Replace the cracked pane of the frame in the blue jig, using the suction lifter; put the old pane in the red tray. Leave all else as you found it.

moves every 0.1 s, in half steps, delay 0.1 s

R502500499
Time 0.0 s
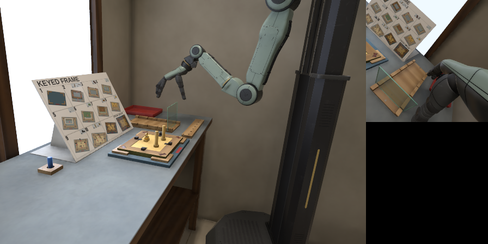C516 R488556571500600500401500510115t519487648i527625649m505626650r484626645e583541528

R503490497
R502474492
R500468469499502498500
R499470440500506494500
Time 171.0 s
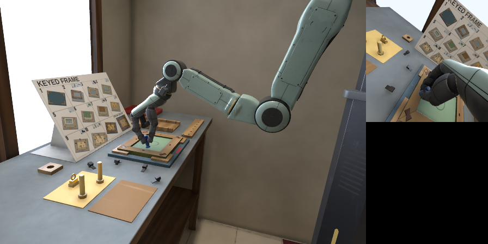C516 R469576452513599493405515529003t520544649i530565651m508566650r486552568e576541428

R498502392503500513500
R496502391503500513500
R495502393503500513500
R495502393501500513500
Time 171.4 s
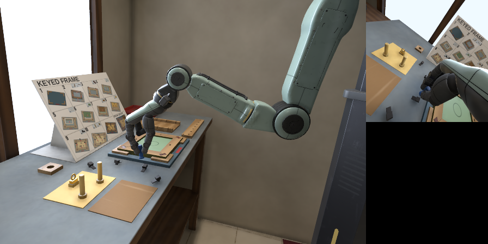C516 R467576428503600497405504530003t520544649i530565651m508566650r486552568e584542422

R496502391501500511500
R496504391503500511500
R496508398503500513500
R495512408501500511500
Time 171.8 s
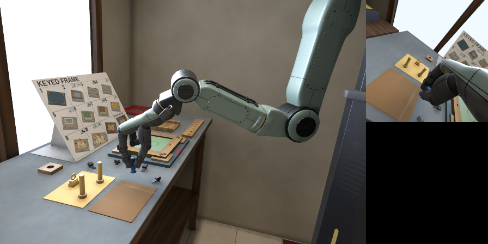C516 R466576407495600499405496530003t520544649i530565651m508566650r486552568e586543420

R498516437500500506500
R500518467499500504500
R503518488
R502512499499498502500
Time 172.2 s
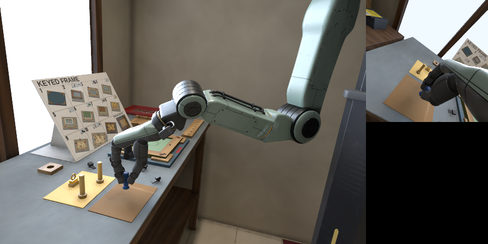C516 R465580392490599501405490531003t520544649i530565651m508566650r486552568e586542418

Rt501512496i499492496
hold
hold
hold
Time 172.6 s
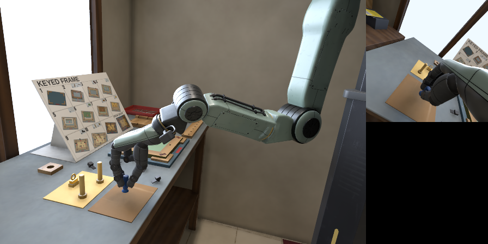C516 R465581392489599501405489530002t520544649i531565650m508566650r486552568e586543418

R503516503499500498500
R503530503
R503528503499502498500
R503520503
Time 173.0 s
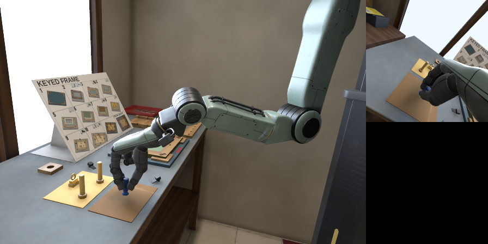C516 R465584392490600500405491530002t520544649i532565650m508566650r486552568e586543418

R501512502
R504508501
R504506501
hold
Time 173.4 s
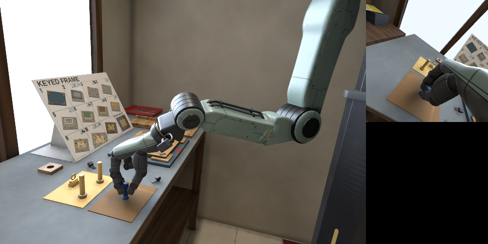C516 R465586392491600500405491531002t520544648i532565650m508566650r486552568e586542418

hold
R504500501
R504492501
R501476502
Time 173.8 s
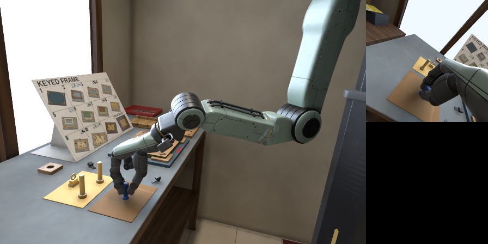C516 R465586392491600500405492531002t520544648i532565650m508566650r486552568e586543418

R502462507
R506456533
R508458562
R510474586
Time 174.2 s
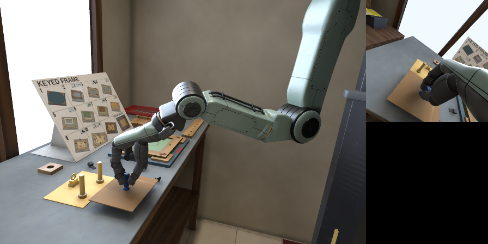C516 R465579395491600500405491531002t520544648i532565650m508566650r486552568e586543419

R513492601498498499500
R515502607
R513502607
R514504605
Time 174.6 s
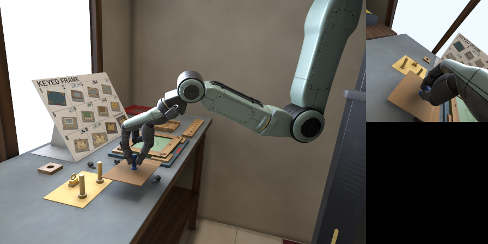C516 R468575418491600498405492530002t520544648i532565650m508566650r486552568e592543422

R514504605
R514502605
R514502605
R513502607502500501500
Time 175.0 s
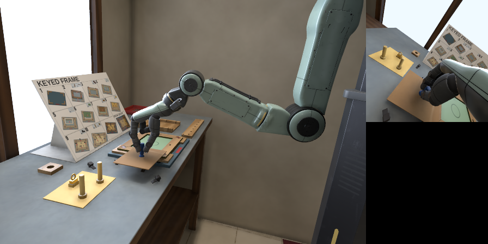C516 R470575441491600498405492530002t520544648i532565650m508566650r486552568e591543423

R513502607
R514502605
R514502603
R513504599
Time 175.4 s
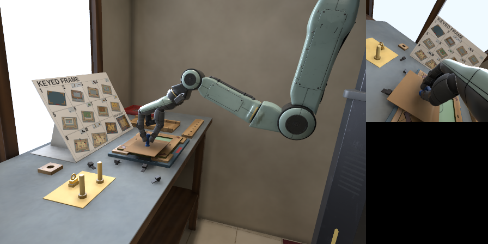C516 R471575461491600498405492529002t520544648i532565650m508566650r486552568e588543426

R512506588
R510506563
R507506535
R506508516
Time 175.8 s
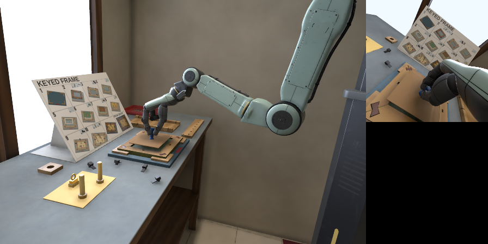C516 R473576480491600498405492529002t520544648i532565650m508566650r486552568e583542432

R504508507t502512497i498493498
hold
hold
R504502501500498500500
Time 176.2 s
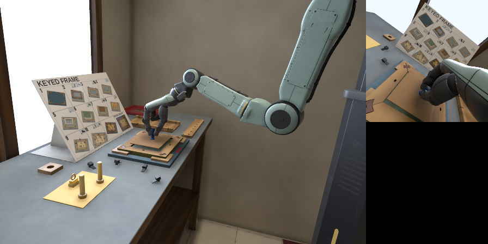C516 R473577482491600499405492529002t520545649i532565650m508567650r486552568e583542432

hold
hold
hold
R504506499498498499500
R507508498498496501500
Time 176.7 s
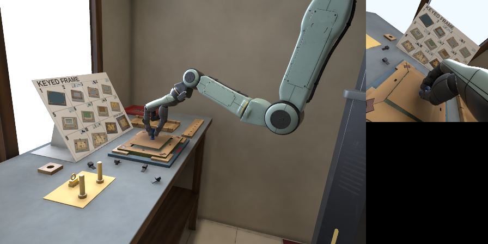C516 R474577482491600499405492529002t520545649i532565650m508567650r486552568e583542432

R506508500
R506508502
R504510501
R503510503
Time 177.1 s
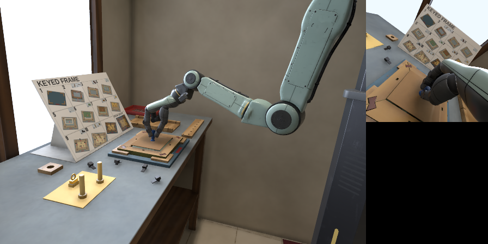C516 R474579481490600498404491527002t520545649i532565650m508567650r486552568e584542432

R501510502
R504510501
R504508501
R504506501
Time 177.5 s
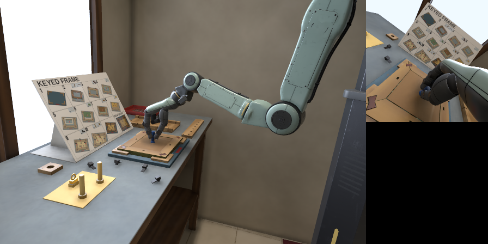C516 R474580481490600498404491527002t520545649i532565650m508567650r486552568e584542432

hold
R503504503
hold
hold
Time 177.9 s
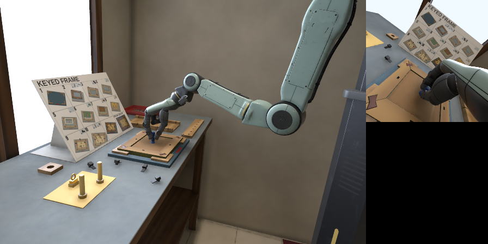C516 R474581481490600498404491527002t520545649i532565650m508567650r486552568e584542431

R497502503494500484500
R488502505489498470500
R483504508491498464500
R485504509491498464500
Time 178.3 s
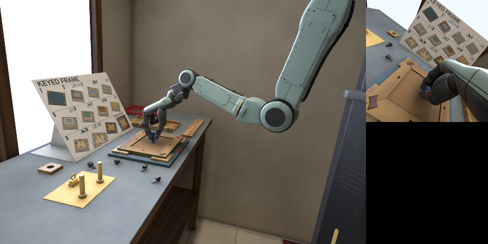C516 R473581481504600493404506526002t520544649i532565650m508566649r486552568e573539438

R490504506491498471500
R495504505494500478500
R499504504497500487500
R501502502
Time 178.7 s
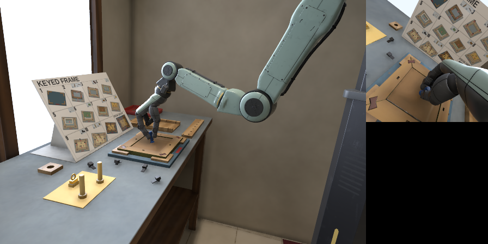C516 R471580482523597489406525525002t520544649i532565650m508566649r486552568e564535443

R504498501
R504490501
R502476499
R498464493499500502500
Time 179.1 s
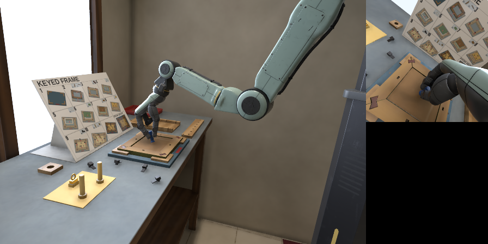C516 R471579482525596489407527525002t520544649i532565650m508566650r486552568e563535444

R487456470501500504500
R477456446502500507500
R470474426502500507500
R465490414504500509500
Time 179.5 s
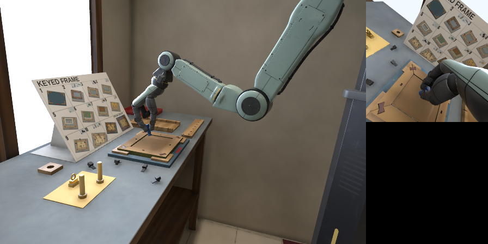C516 R467569473521597490406523525002t520544649i532565650m508566650r486552568e562535440

R462498409503500511500
R460502409503500511500
R462502409503500511500
R462500409503498511500
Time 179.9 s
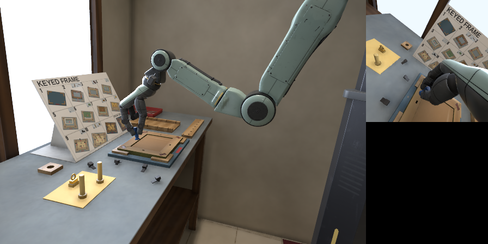C516 R459569455515599493405516526002t520544649i532565650m508566650r486552568e563537434

R462500409503498511500
R461502411503500511500
R461502411503500511500
R462500409503500513500
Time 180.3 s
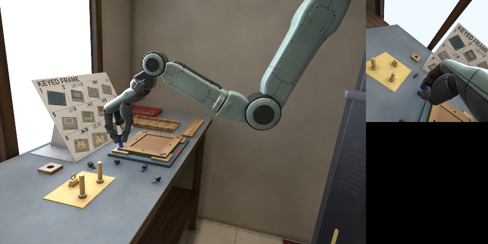C516 R450569435507600496404508525002t520544649i532565650m508566650r486552568e562537427

R462500409503500513500
R463500412503500511500
R466500418503498511500
R470502428504498509500
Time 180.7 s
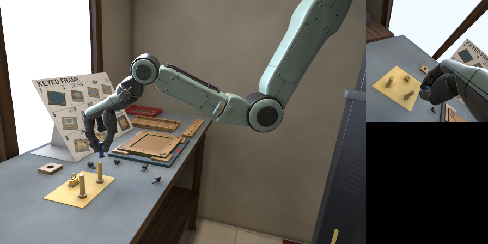C516 R440569415499600499403499526002t520544649i532565650m508566650r486552568e559536420

R480502449502500507500
R489500472t501513496i497492497
R495500488499500504500
R499500496
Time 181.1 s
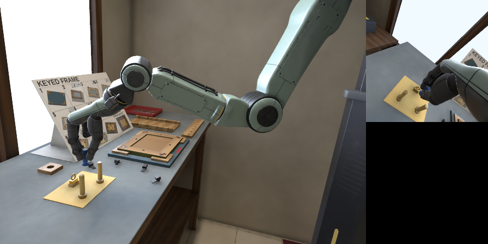C516 R435569402494600501403494525002t520544649i531565650m508566650r486552568e556535415

hold
hold
hold
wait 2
R503520503499502498500
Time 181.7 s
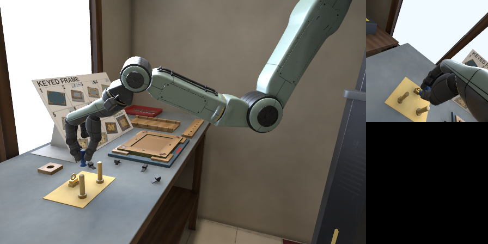C516 R434569402493600501403493525002t520544649i531565650m508566650r486552568e557535415

R503542503497504495500
R504562501
R504572501
R504560501500500500500
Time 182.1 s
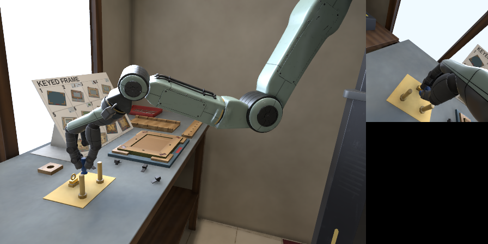C516 R435579402496600500404496527002t520544649i531565650m508566650r486552568e557535415

R504536501
R504518501
R503510503
R501506502
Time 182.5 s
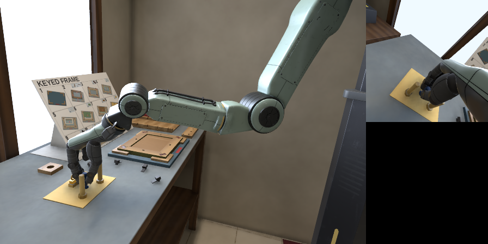C516 R435586402496600500404496527002t520544649i531565650m508566650r486552568e558535415

hold
hold
R503500503
R503492503
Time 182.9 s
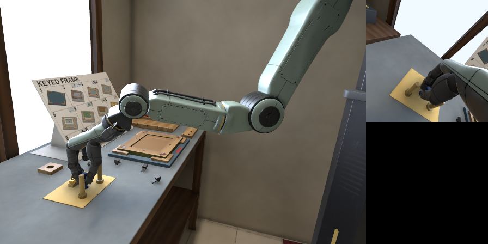C516 R434586402495600500404495527002t520544649i531565650m508566650r486552568e558535415

R503478503
R505462505
R518454527
R531454554
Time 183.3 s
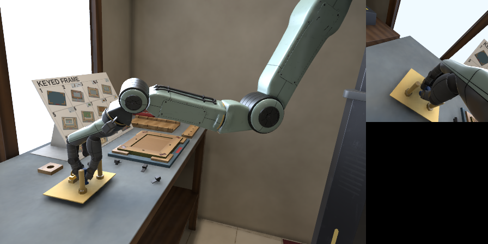C516 R435580403495600500404495527002t520544649i531565650m508567650r486552568e559536416

R542472577
R549492589501502502500
R552502592
R552504592
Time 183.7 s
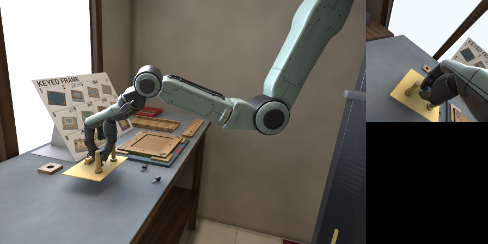C516 R443575418494600501404494527002t520544649i531565650m508567650r486552568e566538421

R552502594
R552502594501500502500
R552502592
R552502592
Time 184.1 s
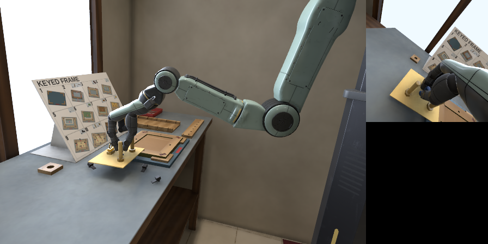C516 R453575438493600501404493527002t520544649i531565650m508567650r486552568e576541425

R552502592500502500500
R552502592499502502500
R552502592501502502500
R550502592
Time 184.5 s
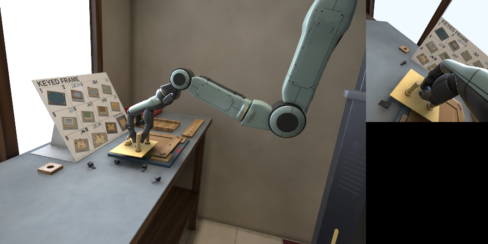C516 R464575458492600500404492528002t520544649i531565650m508567650r486552568e583542427

R547504587
R544506578
R531506554
R518506532502500501500
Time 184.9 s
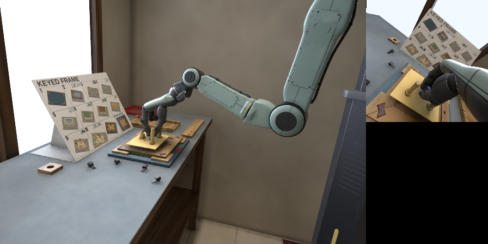C516 R474576477491600501404491528002t520544649i531565650m508567650r486552568e585542430

R510506515
R507508506
hold
R503502503
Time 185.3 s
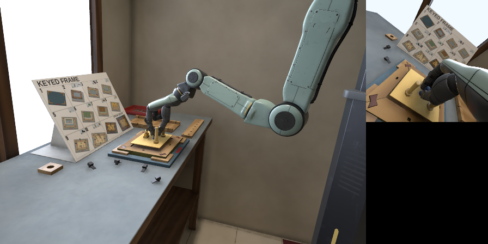C516 R476577481490600502404490528002t520544649i531565650m508567650r486552568e585542430

R503502503500502500500
hold
hold
Rt501513495i498493497m500496498
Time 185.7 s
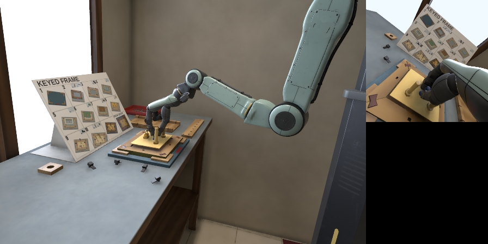C516 R476577481491600502405490529002t520544649i531565650m508567650r486552568e585542430

hold
hold
hold
R507504498499500502500
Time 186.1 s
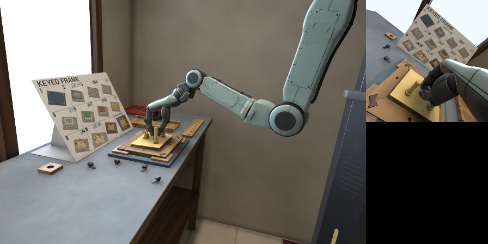C516 R476577481491600502405490529002t520545648i531566650m508567650r486552568e585542430

R507506496
R507508498
R504510499
R504512501
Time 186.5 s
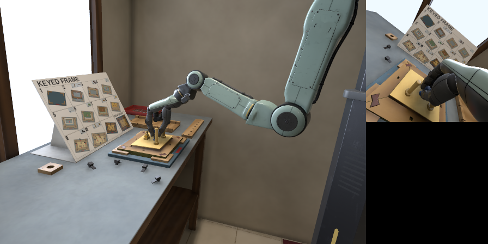C516 R476578480490599502405490529002t520545648i531566650m508567650r486552568e587542429

R503512503
R503508503
R503506503
hold
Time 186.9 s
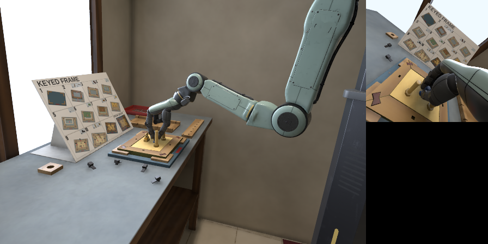C516 R476580480490599502405490529002t520545648i531566650m508567650r486552568e587542429

hold
hold
R510502501503500513500
R515502498507500527500
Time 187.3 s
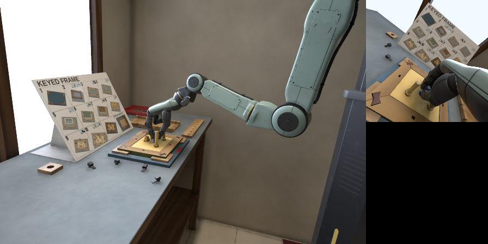C516 R476580480488599502405488529002t520545648i531566650m508567650r486552568e587542429

R519502497508500531500
R519504499509500529500
R515506500508500525500
R512508501506500518500
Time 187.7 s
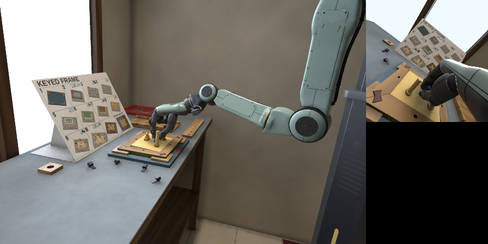C516 R478580479465593509411464527002t520545648i531566650m508567650r486552568e599543420

R510506503
R507502504
R505492503499500502500
R503480503
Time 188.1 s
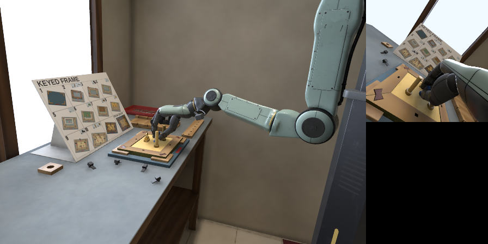C516 R479580479462592510412460526002t520545648i531566650m508567650r486552568e601543419

R501460502
R495446497499498496500
R467456475497492487500t500511497
R436474452495486480500
